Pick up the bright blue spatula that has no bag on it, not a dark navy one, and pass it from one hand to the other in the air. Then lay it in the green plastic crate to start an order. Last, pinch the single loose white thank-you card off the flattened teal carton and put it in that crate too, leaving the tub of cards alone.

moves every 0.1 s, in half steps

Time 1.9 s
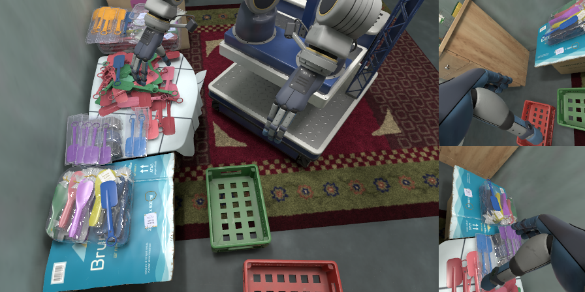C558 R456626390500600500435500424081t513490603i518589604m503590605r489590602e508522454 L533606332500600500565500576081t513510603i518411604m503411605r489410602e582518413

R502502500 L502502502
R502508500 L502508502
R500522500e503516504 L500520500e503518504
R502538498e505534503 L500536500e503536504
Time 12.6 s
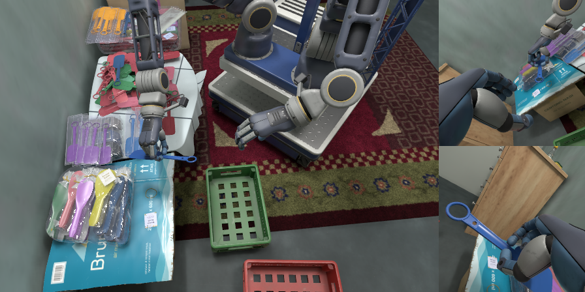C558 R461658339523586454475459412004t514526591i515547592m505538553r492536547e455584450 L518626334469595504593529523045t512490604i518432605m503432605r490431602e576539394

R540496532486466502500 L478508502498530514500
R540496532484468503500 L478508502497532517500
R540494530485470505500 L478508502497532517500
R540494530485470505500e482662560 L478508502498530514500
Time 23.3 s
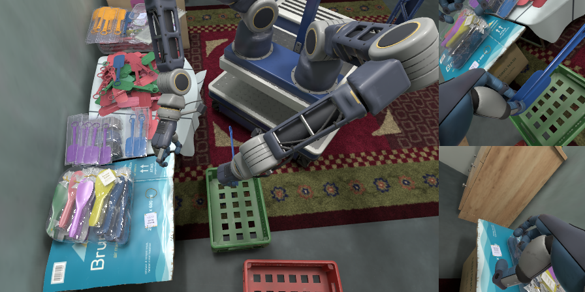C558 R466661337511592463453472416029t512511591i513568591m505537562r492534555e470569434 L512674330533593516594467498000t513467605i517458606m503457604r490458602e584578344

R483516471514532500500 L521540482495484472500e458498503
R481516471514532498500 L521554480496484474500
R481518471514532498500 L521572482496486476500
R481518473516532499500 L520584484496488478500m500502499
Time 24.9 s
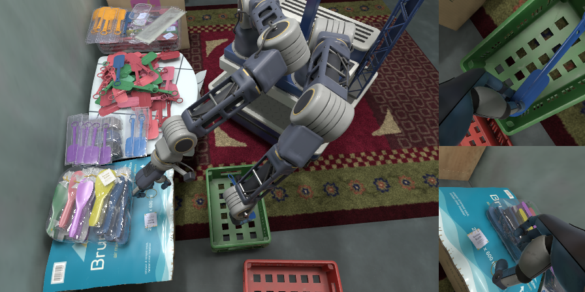C558 R453674318500600491408496461029t512511591i513568591m505537562r492534555e539602377 L525727319566571524567430524000t512466604i516457606m504457604r490459602e554612337

R478550479508520499500 L502586500498498498500
R478556479506516501500 L500586500
R480558479506516501500 L498580500500500500500
R480558481506516499500 L500570500
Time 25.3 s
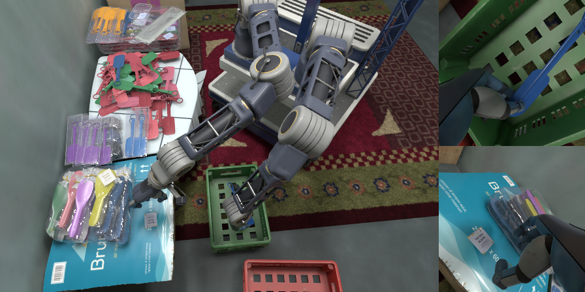C558 R448686314499600497403499474029t512511591i513568591m505537562r492534555e534621374 L526746319567571524566429525000t512466604i516457606m504457604r490459602e551628337

R483550485504512499500 L500556500
R486540488502510500500 L500542500
R493522493 L500530500
R498508498 L500522500
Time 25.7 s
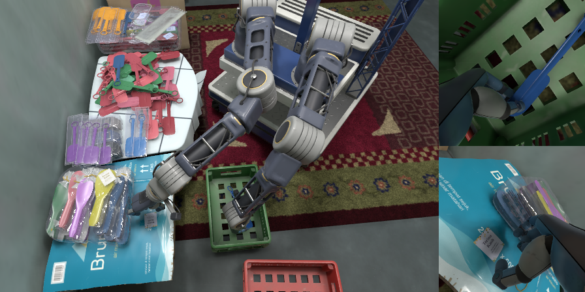C558 R445695311500600500402500481029t512511591i513568591m505537562r492534555e527630374 L526755319567571524566429524000t512466604i516457606m504457604r490458602e550638338

R500500498500500500500 L500512500
R500500500
L500502500
hold
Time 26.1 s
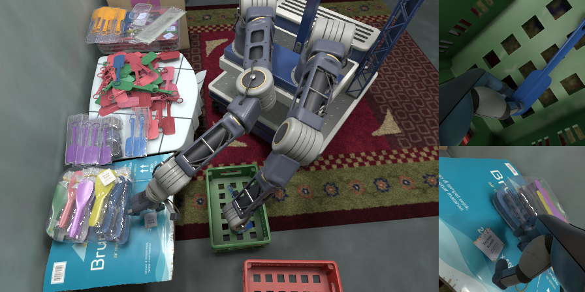C558 R445695311500600500402500482029t512511591i513568591m505537562r492534555e526631374 L526757319567571524566429524000t512466604i516457606m504456604r489457602e550640338

hold
hold
Lt502488496i500509497m500502499r500502499
Lt500499500i500501500m500501500r500501500
Lt500502500i500498500m500498500r500498500
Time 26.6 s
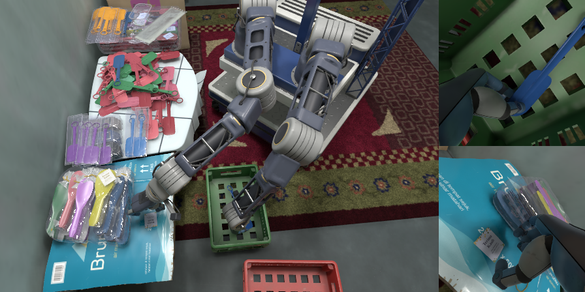C558 R445695311500600500402500481029t512511591i513568591m505537562r492534555e526631374 L526757319567571524566429524000t512468605i516456606m504456604r489457603e550640338

Lt500503500i500496500m500496500r500496500
Lt500508499i499489499m500490500r500491500
Lt501510499i500486499m500490500r500488500
Lt501507500i501491500m500493501r500492500
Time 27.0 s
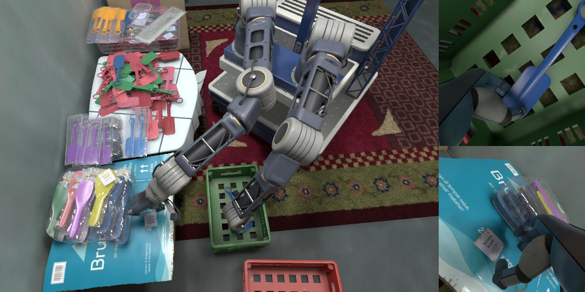C558 R445695311500600500402500481029t512511591i513568591m505537562r492534555e526631374 L526757319567571524566429525016t512476604i516445605m504449603r489446603e550640338

Lt501503500i502497500m499494502r500496500
Li501501500m499494502
Li501501500m499493502
Lm499492502
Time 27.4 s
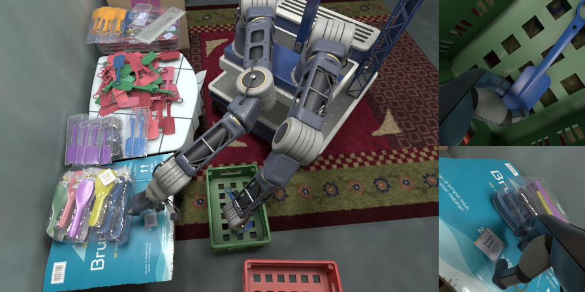C558 R445695311500600500402500481029t512511591i513568591m505537562r492534555e526631374 L526757319567571524566429525018t513477604i517445605m503448604r489444603e550639338

hold
L498502498m500491502
L491498495m500491503
L483490493m500491503
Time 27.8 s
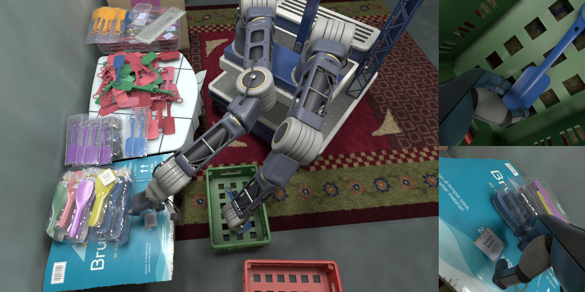C558 R445695311500600500402500481029t512511591i513568591m505537562r492534555e526631374 L524756319567571524566429525021t513477604i518445605m503443606r489444603e550639338

L476482492
L479468494m500498500
L487448496m500504499
L496428499m500505498
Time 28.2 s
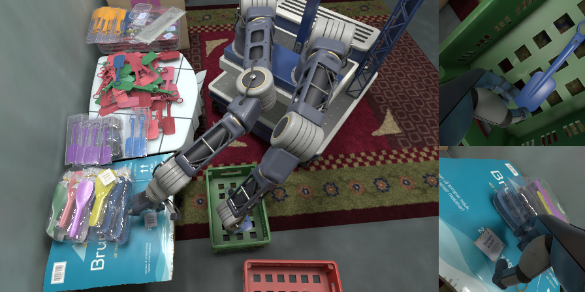C558 R445695311500600500402500481029t512511591i513568591m505537562r492534555e526631374 L521747317567571524566429525022t513477604i518445605m503441606r489444603e548634338

L504412501m500505499
L513404504498498500500
L523402502496496503500m500501500
L533406500495490505500
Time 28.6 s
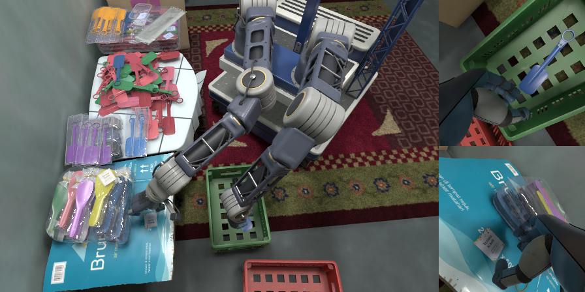C558 R445695311500600500402500481029t512511591i513568591m505537562r492534555e526631374 L524725318565572523567431528020t513477604i518445605m503444605r489444603e552612337

L544412498493484507500
L556416494489480508500
L562418493487476508500
L562418495486476511500
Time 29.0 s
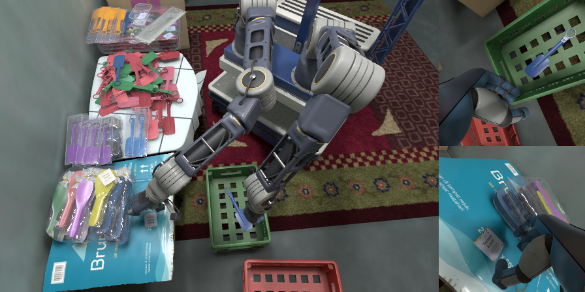C558 R445695311500600500402500481029t512511591i513568591m505537562r492534555e526631374 L536707317556579527566439544020t513477604i518445605m503444605r489444603e561590341

L564418495486476511500e559404536
L566420495486476511500
L566422495486476511500
L564424495486474511500
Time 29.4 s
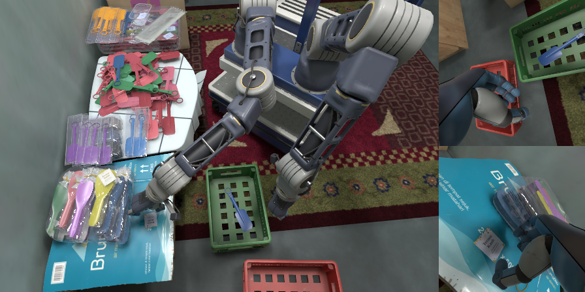C558 R445695311500600500402500481029t512511591i513568591m505537562r492534555e526631374 L550689316543586526560451562020t513477604i518445605m503444605r489444603e573570350

L566432495486474511500
L568442494486474511500
L568452494484472513500
L568460494482472513500
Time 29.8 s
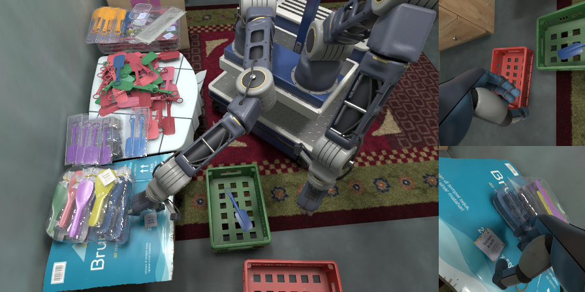C558 R445695311500600500402500481029t512511591i513568591m505537562r492534555e526631374 L565677314530593523549464579020t513477604i518445605m503444605r489444603e582557361

L570464492484472513500
L568464492484470513500
L568464492482472511500
L568464494482472511500
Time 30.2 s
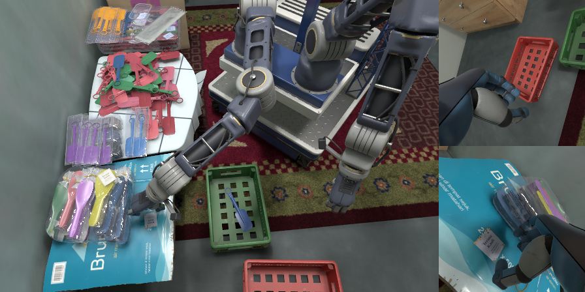C558 R445695311500600500402500481029t512511591i513568591m505537562r492534555e526631374 L580668312516597515533480592020t513477604i518445605m503444605r489444603e588551370

L568464494484472513500
L568464494484472513500
L568464494482470513500
L562468495484472511500
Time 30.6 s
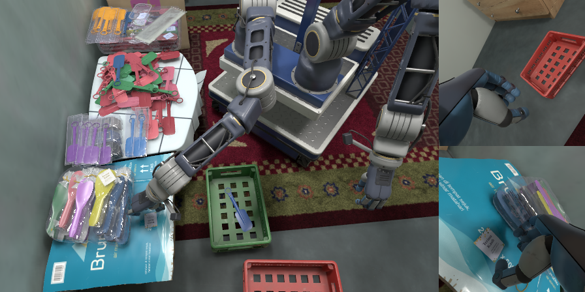C558 R445695311500600500402500481029t512511591i513568591m505537562r492534555e526631374 L594660310504600505513495599020t513477604i518445605m503444605r489444603e596547378

L552474495487478508500
L536482498491486508500
hold
L502500502498498500500
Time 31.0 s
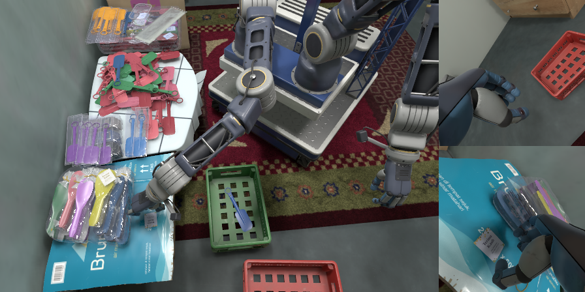C558 R445695311500600500402500481029t512511591i513568591m505537562r492534555e526631374 L601657309499600500504500600020t513477604i518445605m503444605r489444603e600545382

L498502500
hold
R501506496
R503520483
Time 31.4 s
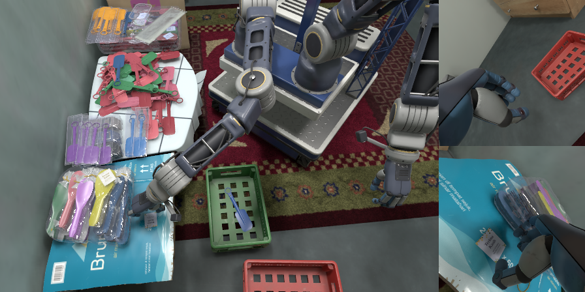C558 R445695310500600500402500481029t512511591i513568591m505537562r492534555e526631374 L601657309500600500504500600020t513477604i518445605m503444605r489444603e599545381

R503528481
R502528487
R501522494
R500520498
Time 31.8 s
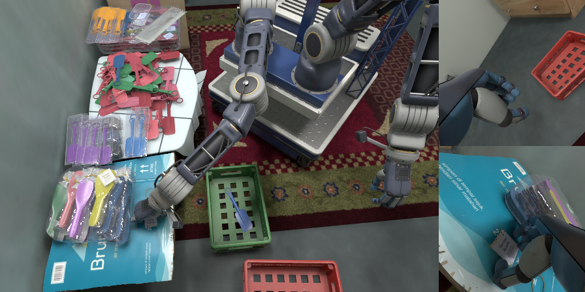C558 R446701307500600500402500481029t512511591i513568591m505537562r492534555e522636375 L600657309500600500504500600020t513477604i518445605m503444605r489444603e599545381

R498516500
Rt501499500
hold
hold
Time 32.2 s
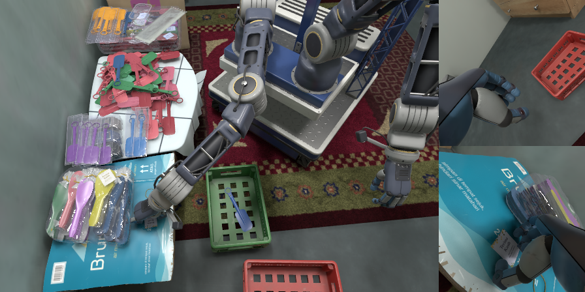C558 R446702307500600500402500481029t512510591i513568591m505537562r492534555e521637375 L601657309500600500504500600020t513477604i518445605m503444605r489444603e599545381

Rt501502500i500496500
Rt502512500i501488501
Rt501508500i500497500
Rt501504499i500498499m500500499r500500499
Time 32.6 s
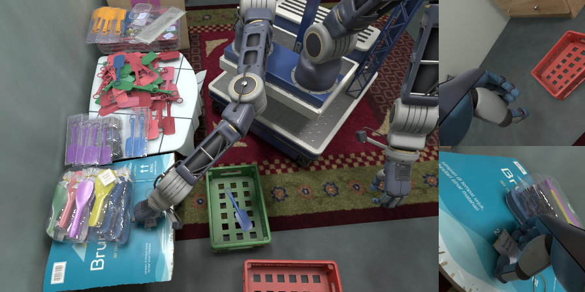C558 R446702307500600500402500481019t513517590i514562591m505537562r492534555e521637375 L600657309500600500504500600020t513477604i518445605m503444605r489444603e599545381

Rt501504499i501497499m500500497r500500497
Rt501504499i501495499
Rm500500497
R502500500t501505500i501495500m500500497r500500498
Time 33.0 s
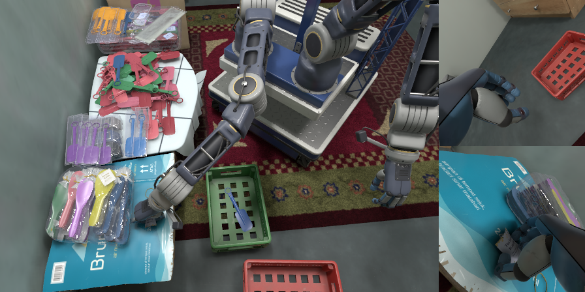C558 R446702307500600500402500481016t514520589i515559590m505537559r492534552e521637375 L600657309500600500504500600020t513477604i518445605m503444605r489444603e599545381

R502492500r500500498
R500484500t501505499i500496499m500500497r500500498
R500476502t500505499i500495499r500500498
R502470502t500505499m500500498r500500498
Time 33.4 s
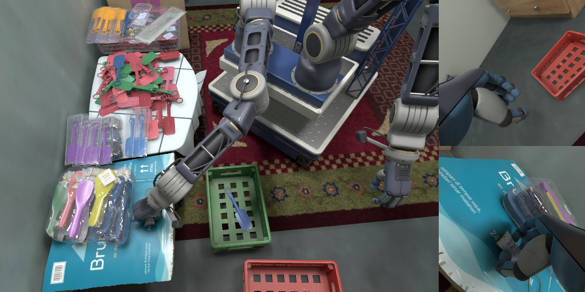C558 R446698307500600500402500481009t514524589i515555590m505537555r492534550e522635375 L600657309500600500504500600020t513477604i518445605m503444605r489444603e599545381

R505468503t500504499i500496499m500500498r500501498
R511466504t501504499i501496500m500500498e524474496
R517468505i500498500m500501498r500501499e530478495
R511480504t500501500m500501499r500501499
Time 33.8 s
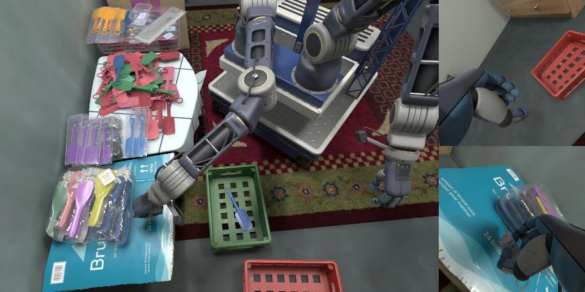C558 R448691308500600500402500481005t515527589i515552590m505538553r492535548e527630374 L601657309500600500504500600020t513477604i518445605m503444605r489444603e599545381

R505494503i500500501m500500501r500501500
R500500502t500500501m500499503r500500502
Rm500499504r500499503
Rr500499503
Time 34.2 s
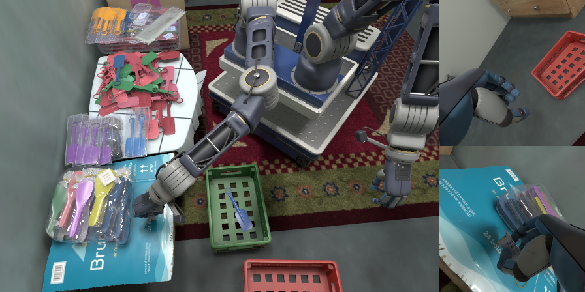C558 R449691308500600500402500481006t515526590i515553591m505537556r492535550e528629374 L601657309500600500504500600020t513477604i518445605m503444605r489444603e599545381

Rm500500503r500499503
R514498502500492500500m500500503
R531498503500482500500r500499502
R547496504500474500500m500500502
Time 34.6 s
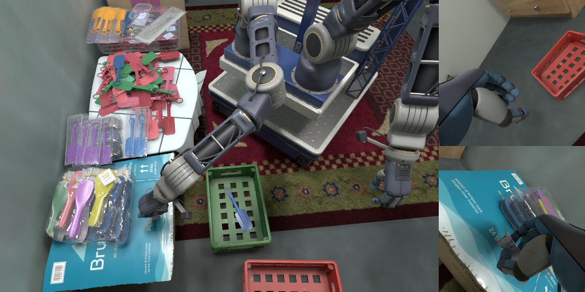C558 R453690309500600500404500473006t515526590i515553591m505537559r492534553e532627374 L601657309500600500504500600020t513477604i518445605m503444605r489444603e599545381

R558494506500468500500r500500501
R564494505500464500500m500500501r500500501
R564496507500464500500
R564496507500464500500m500500501
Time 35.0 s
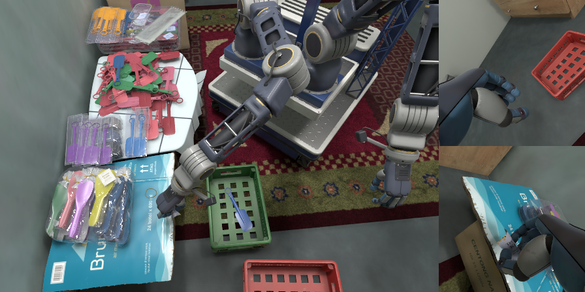C558 R467689310500600500415500448006t515526590i515553591m505537560r492534554e543614375 L600657309500600500504500600020t513477604i518445605m503444605r489444603e599545381

R562494507500464500500e519428515
R562494505500464500500e505426517
R562496505502464500500
R560498508502464498500
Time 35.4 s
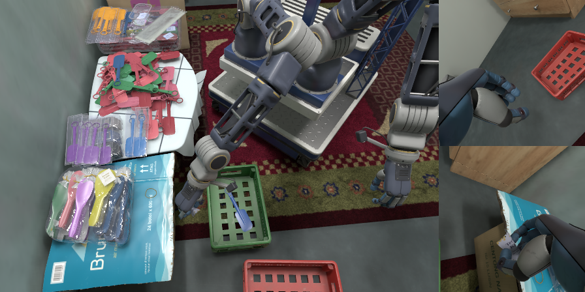C558 R481688311500600500432500427006t515526590i515553591m505537561r492534554e544598379 L601657309500600500504500600020t513477604i518445605m503444605r489444603e599545382

R560502508500464498500t500500499
R545508504500470500500r500500501
R533514504502478500500e458470513
R530520507500482500500t500501500e502496502
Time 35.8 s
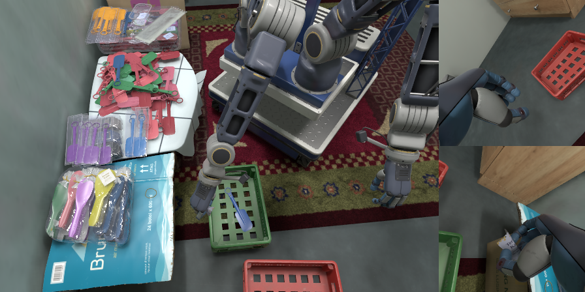C558 R490690312501600501448501415007t514525590i515553591m505537561r492534555e532587383 L601657309500600500504500600020t513477604i518445605m503444605r489444603e599545381

R527522505498480500500e537514493
R533540504500474500500e554536486
R539560505500468500500e552554483
R541574505500466500500
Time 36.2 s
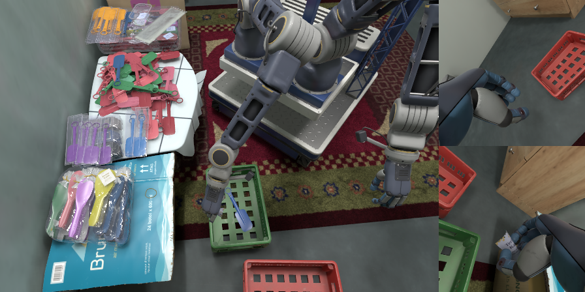C558 R498700313500600500467501406007t515525590i515553591m505537561r492534555e543595379 L600657309500600500504500600020t513477604i518445605m503444605r489444603e599545382

R539578505498464500500
R539580505498464500500
R539582503500466500500
R533584502500472500500
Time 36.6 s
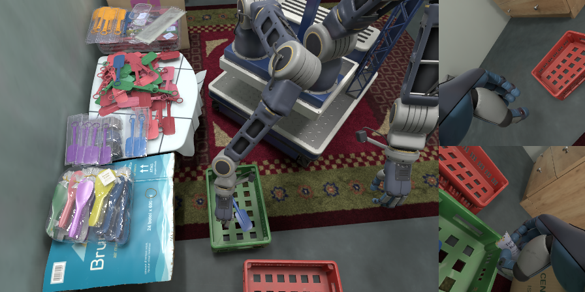C558 R507718313500600501493501400007t515526590i515553591m505537561r492534555e548612376 L601657309500600500504500600020t513477604i518445605m503444605r489444603e599545382

R525586504500478500500
R517586503500484498500
R511588502498492498500
R504590501498496500500
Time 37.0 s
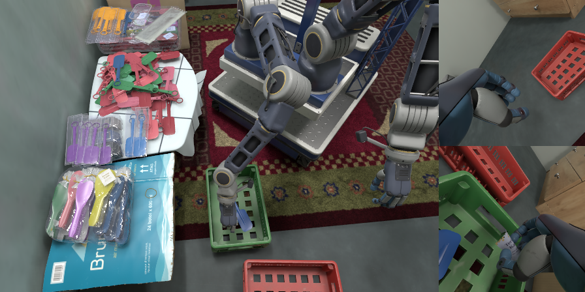C558 R510737314501600500503500400007t515526590i515553591m505537561r492534555e547629375 L601657309500600500504500600020t513477604i518445605m503444605r489444603e599545382

R502588500
R500582500
R500574500
R500560500
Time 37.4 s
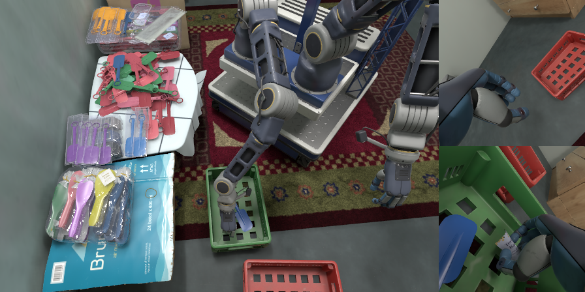C558 R510755314500600500503500400007t515526590i515553591m505537561r492534555e543646376 L600657309500600500504500600020t513477604i518445605m503444605r489444603e599545382

R500546500
R500532500
R500522500
R500514500
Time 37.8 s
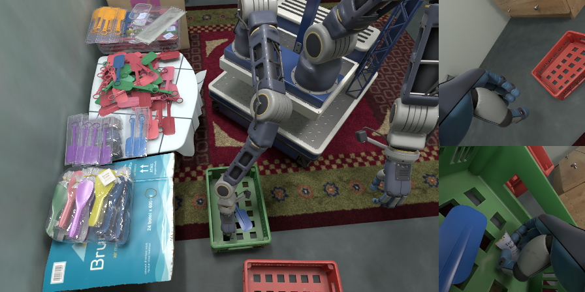C558 R510761314500600500503500400007t515526590i515553591m505537561r492534555e540653378 L601657309500600500504500600020t513477604i518445605m503444605r489444603e599545382

hold
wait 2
Rt499498501i499503501
Rt499491501i499509500m500500501
Rt498487501i498514500r500500501
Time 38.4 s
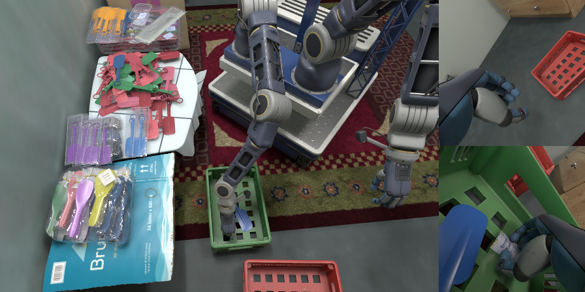C558 R510761314500600500503500400009t514524591i515555592m505537561r492534555e540653378 L600657309500600500504500600020t513477604i518445605m503444605r489444603e599545382

Rt499488500i499512500m500500501
Rt499492499
hold
hold
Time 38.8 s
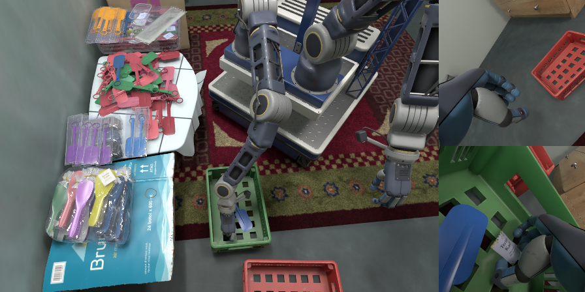C558 R510761314500600500503500400029t513511591i513568592m505537562r492534556e540653378 L600657309500600500504500600020t513477604i518445605m503444605r489444603e599545382

hold
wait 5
R500500500
R500490500
R500478498
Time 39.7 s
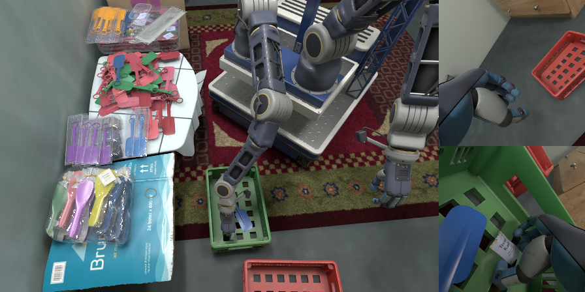C558 R510760314500600500503500400030t513510591i513568592m505537562r492534556e540653378 L601657309500600500504500600020t513477604i518445605m503444605r489444603e599545382

R502458498
R500438500
R500418500
R500406500
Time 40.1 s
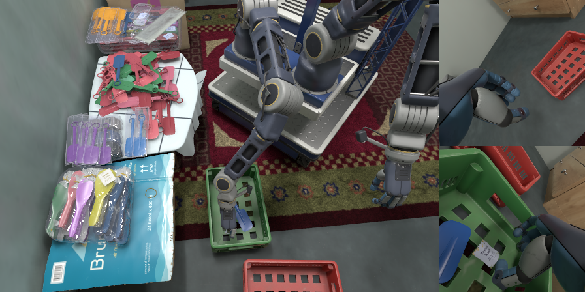C558 R510744314500600500503500400030t513510591i513568592m505537562r492534556e545640376 L601657309500600500504500600020t513477604i518445605m503444605r489444603e599545382

R501402504
R501402508
R503404516
R504406526
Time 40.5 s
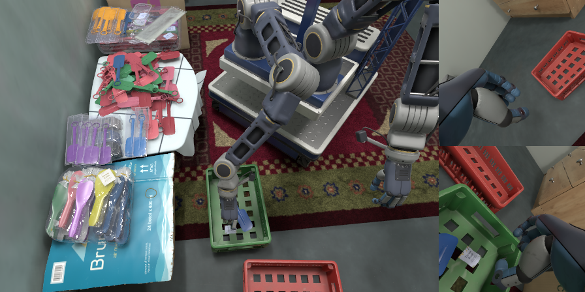C558 R511723316500600500503500400030t513510591i513568592m505537562r492534556e550620375 L601657309500600500504500600020t513477604i518445605m503444605r489444603e599545382

R506408535
R507410541
R507424537
R505440530
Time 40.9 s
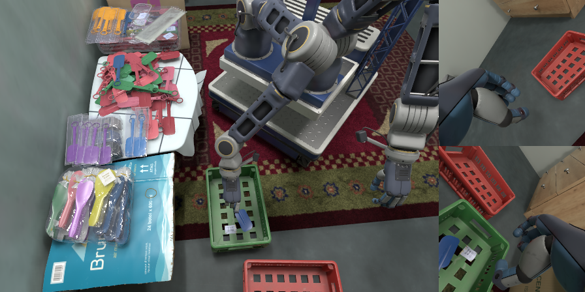C558 R512704324500600500503500400030t513510591i513568592m505537562r492534556e555602380 L601657309500600500504500600020t513477604i518445605m503444605r489444603e599545382

R501466518
R501488508
R500500502
hold
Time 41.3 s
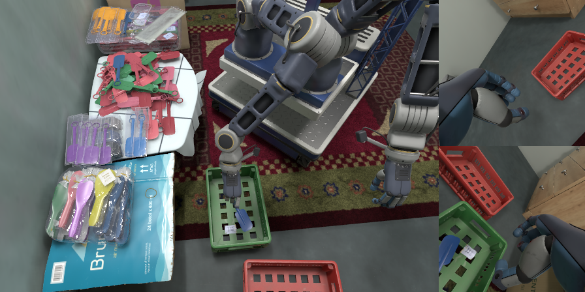C558 R512701326500600500503500400030t513510591i513568592m505537562r492534556e555597381 L600657309500600500504500600020t513477604i518445605m503444605r489444603e599545382

hold
hold
hold
hold
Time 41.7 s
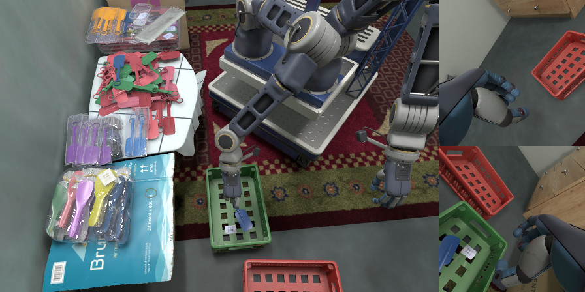C558 R512701326500600500503500400030t513510591i513568592m505537562r492534556e555597381 L601657309500600500504500600020t513477604i518445605m503444605r489444603e599545382

hold
hold
hold
hold
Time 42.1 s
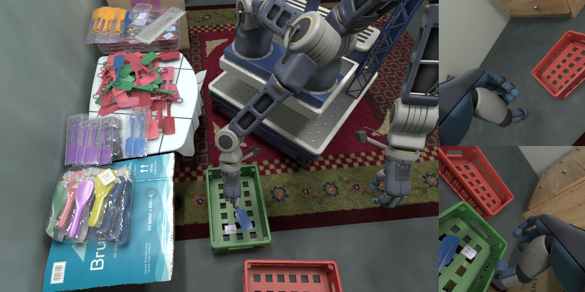C558 R512701326500600500503500400030t513510591i513568592m505537562r492534556e555597381 L601657309500600500504500600020t513477604i518445605m503444605r489444603e599545382

done
